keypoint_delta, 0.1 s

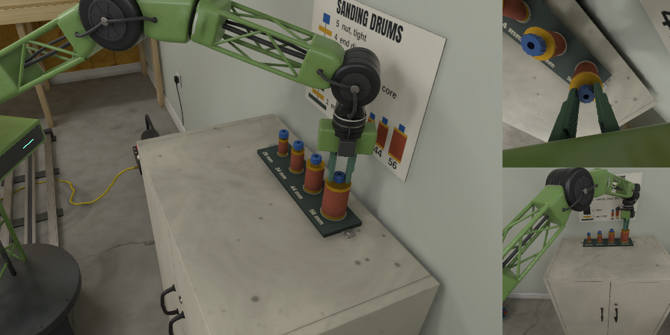R 196 553 712, 0 100 0, 99 0 -14, 25. Base. Camera 656, 1 59 81, 100 -1 0

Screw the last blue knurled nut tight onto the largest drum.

R500500500512500510488499489 B500500500
